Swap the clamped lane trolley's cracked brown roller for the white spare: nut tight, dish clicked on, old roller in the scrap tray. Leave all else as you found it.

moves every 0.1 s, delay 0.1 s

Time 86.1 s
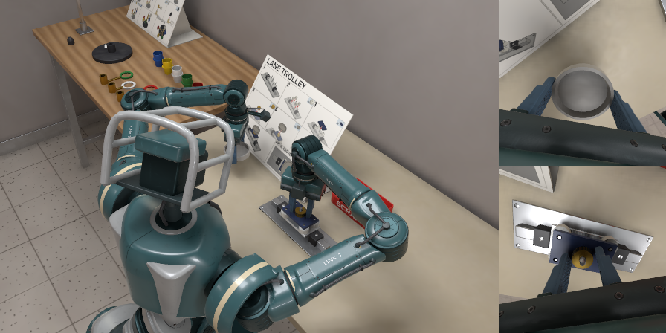C540 R538743488500600500589500455033e573695422 L492740548500600500476500403080e420702556

hold
R500500500500504500500
R500500500500523499500
R500500500500544499500e497490498
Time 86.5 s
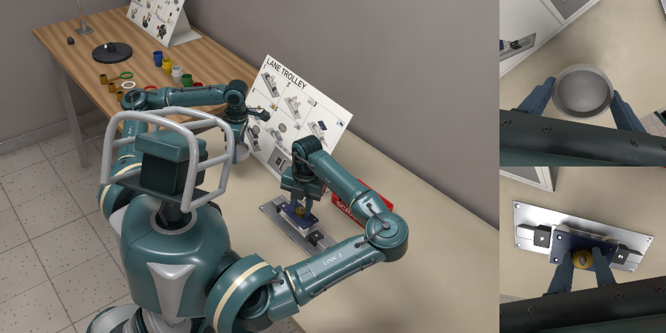C540 R537743488499600500588501453029e573695422 L492740548500600500477500403080e420702556

R500500500500556499500
R500500500499558499500
R500500500499558499500
R500500500499558499500e495486498
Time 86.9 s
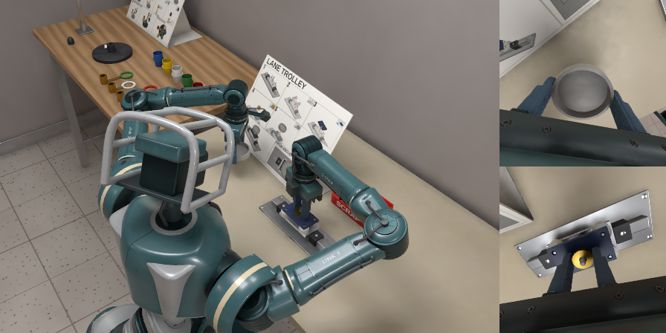C540 R538744488500600500535500406029e572691421 L492740548500600500477500403080e420702556

R500500500500558499500
R500500500499558499500
R500500500499557500500
R500500500500558500500e493486498
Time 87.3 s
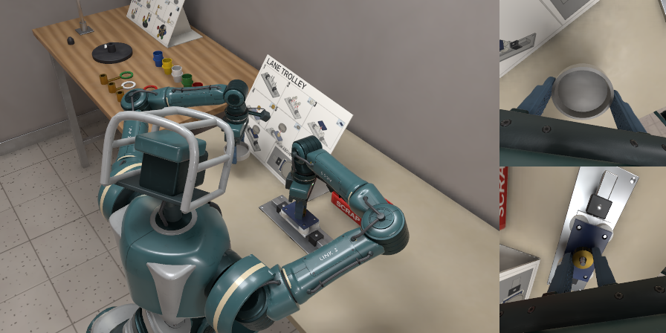C540 R537744488500600500454500411029e570686420 L492739548500600500477500403080e420702556

R500500501500558499500
R500500501499558499500
R501500501500558499500
R501500501500558499500e491484498
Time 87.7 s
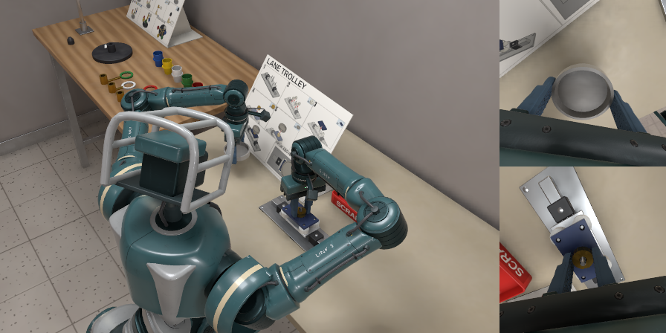C540 R537744488500600500403500475029e567681419 L492739548500600500477500403080e420702556

R501500501500558499500
R501500501500558499500
R502500501500558499500
R502500501500558499500e487482499
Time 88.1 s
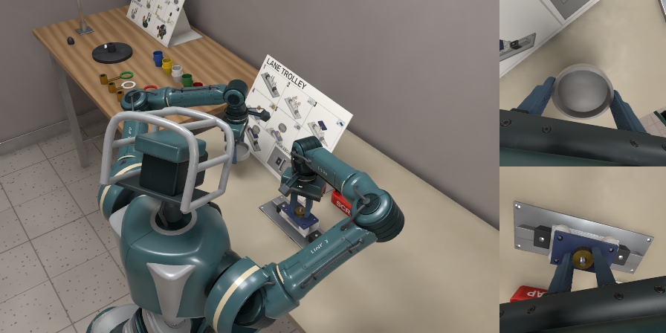C540 R537744488499600500411499545029e564675419 L492739548500600500476500403080e420702556

R502500500499558498500
R501500500499558499500
R501500499499558499500
R501500500499559499500
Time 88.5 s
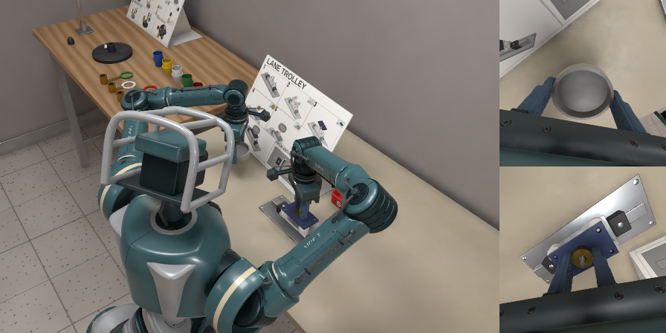C540 R537744488499600500483500599029e559668418 L492740548500600500477500403080e420702556

R500500500499560499500
R500499500500555500500e479483503
R500499501500536500500
R500499501500515500500
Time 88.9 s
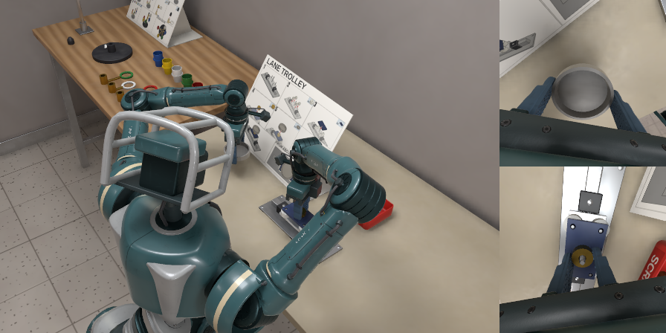C540 R537744488500600500553500585030e551661419 L492740548500600500476500403080e420702556

hold
hold
R501499501500519500500
R501499501500535499500
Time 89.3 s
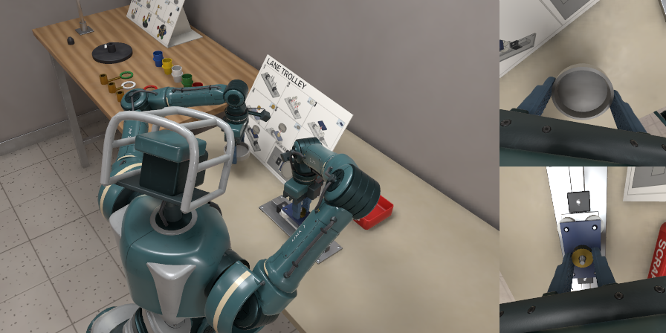C540 R537744487500600500571500570029e549660419 L492739548500600500477500403080e420702556

R501499502500528499500
R501500502500513500500
L501500500
hold
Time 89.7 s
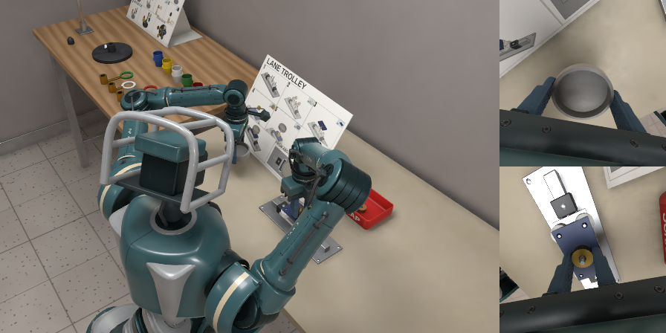C540 R537744488500600500590500543029e545657420 L492739548500600500477500403080e420702556

R501500501500500500513
hold
hold
hold
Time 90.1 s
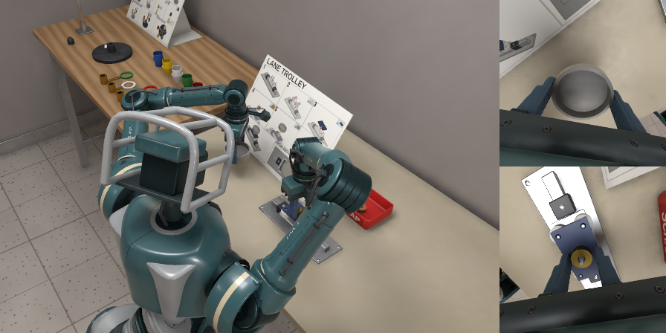C540 R538744488500600500590500543041e545657420 L492740548500600500477500403080e420702556

R500497500 L502499498
R500484500 L511498486
R502470497500500500528 L521497472
R511468486 L528497461
